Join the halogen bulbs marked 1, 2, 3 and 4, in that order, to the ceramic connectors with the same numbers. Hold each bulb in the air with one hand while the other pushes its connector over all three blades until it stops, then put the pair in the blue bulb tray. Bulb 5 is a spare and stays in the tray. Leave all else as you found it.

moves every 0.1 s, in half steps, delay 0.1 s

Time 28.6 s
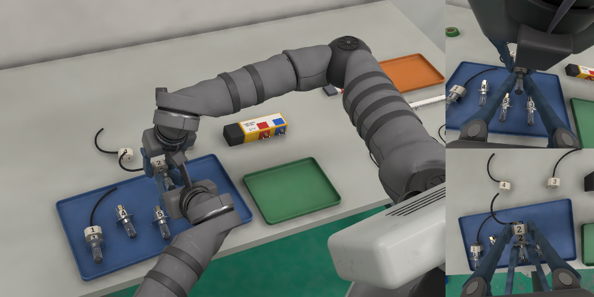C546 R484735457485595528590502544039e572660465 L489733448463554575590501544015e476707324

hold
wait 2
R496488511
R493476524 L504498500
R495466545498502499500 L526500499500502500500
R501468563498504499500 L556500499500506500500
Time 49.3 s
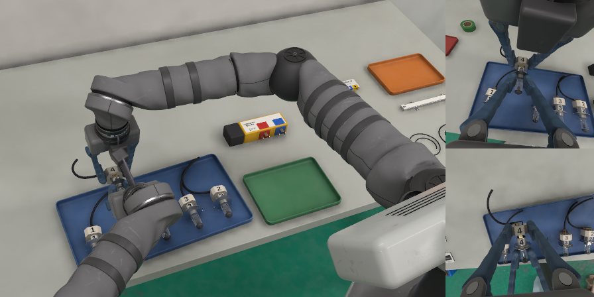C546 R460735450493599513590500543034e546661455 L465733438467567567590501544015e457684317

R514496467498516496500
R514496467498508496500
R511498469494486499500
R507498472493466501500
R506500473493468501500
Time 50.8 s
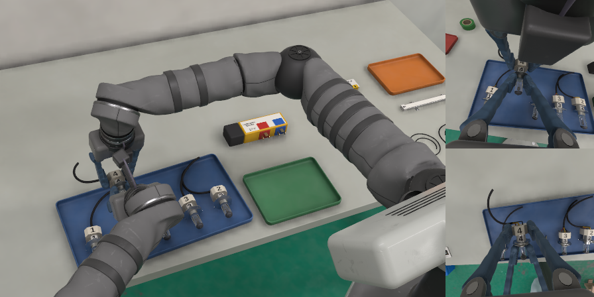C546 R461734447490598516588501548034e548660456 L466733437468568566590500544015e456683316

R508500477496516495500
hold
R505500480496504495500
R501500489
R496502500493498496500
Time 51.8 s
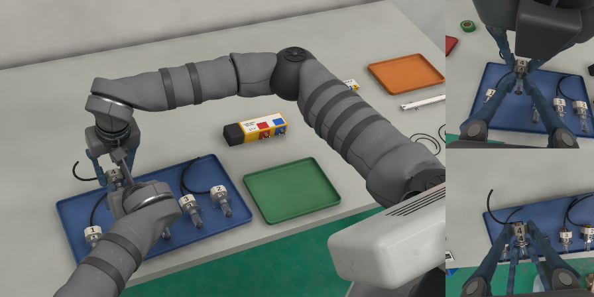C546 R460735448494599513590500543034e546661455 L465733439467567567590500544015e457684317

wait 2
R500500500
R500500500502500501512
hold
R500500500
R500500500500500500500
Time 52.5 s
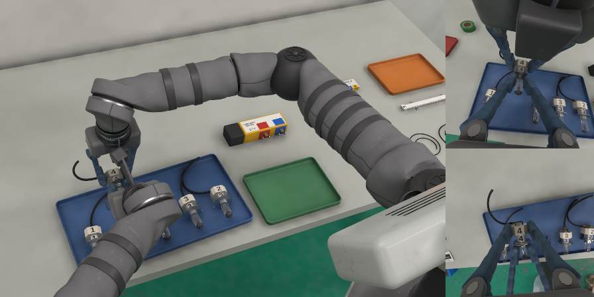C546 R460735448493599514590500543042e546661455 L465733439467567567590500544015e457684317

hold
hold
R497480521
R497460549 L503500495
R512440588 L514502471e489500482
R534436614500502500500 L527512444
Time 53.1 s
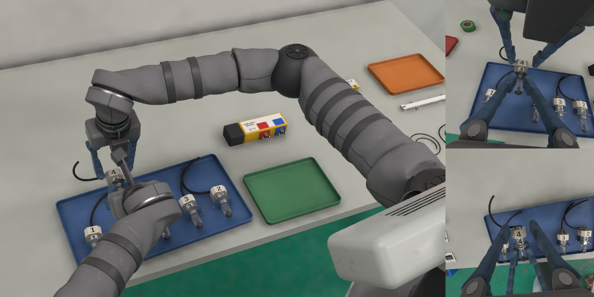C546 R460731453493599514590500543046e547659456 L465733438467567567590500544015e457684317

R559442628 L533544429
R573450631 L534580432
R574464613 L524596454e509558468
R563476591 L513590477e514548483
R542486556 L504566493e513532494
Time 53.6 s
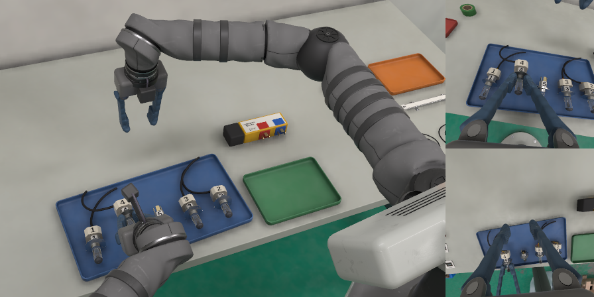C546 R473720478493599514590500543046e559653461 L471745426467567567590500544015e455691309

R521494528 L501546498500500500516e510522499
hold
L501510498
hold
hold
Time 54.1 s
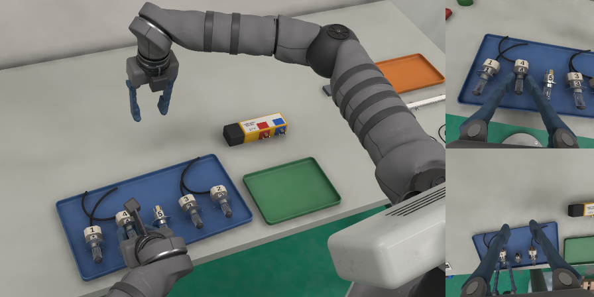C546 R476719483493599514590500543046e564652463 L472753426467567567590501544031e457696308

hold
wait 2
L504472493
L507440483500500500513
L515402469e474458485
L521386455500500500529e469448482
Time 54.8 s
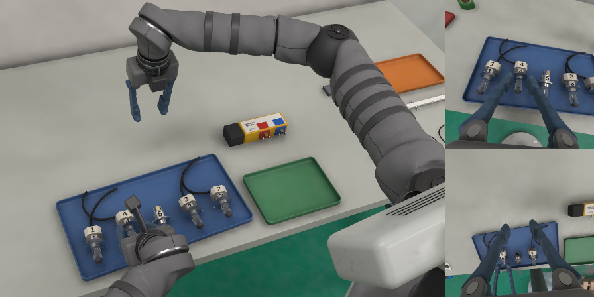C546 R476719483493599514590500543046e563652463 L472747424467566567590500544031e456694307

L526390450e470450480
L524412449e476460482
L518446464
hold
hold
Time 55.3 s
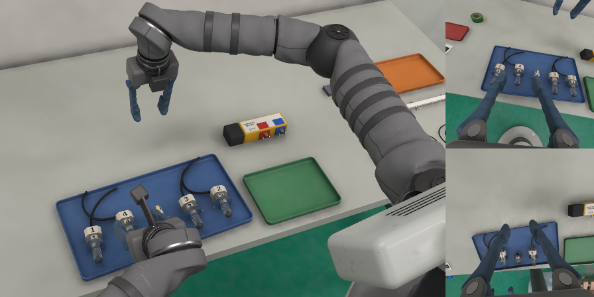C546 R476719483493599514590500543046e564652463 L477728415467566567590500544060e450686303

hold
L500498500
hold
hold
hold
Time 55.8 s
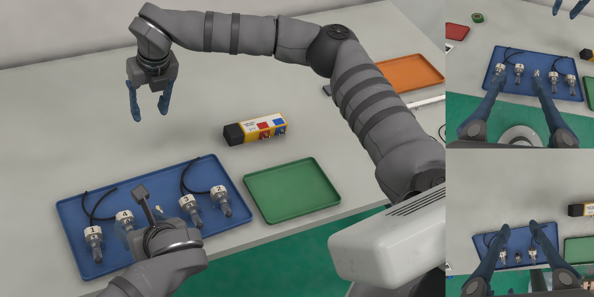C546 R476719483493599514590500543046e564652463 L477728414467566567590500544060e450685303

hold
hold
hold
hold
hold
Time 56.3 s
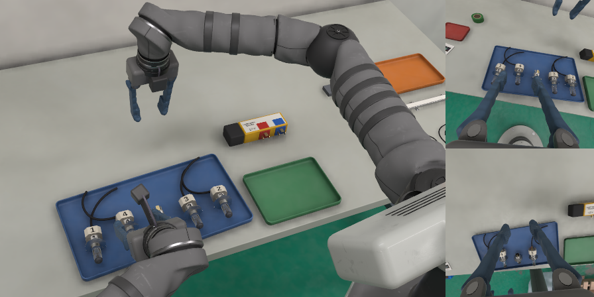C546 R476719483493599514590500543046e564652463 L477728414467566567590500544060e450685303

hold
hold
hold
hold
hold
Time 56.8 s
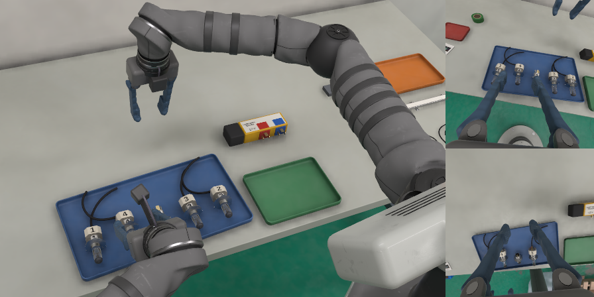C546 R476719483493599514590500543046e563652463 L477728414467566567590500544060e450685303

done
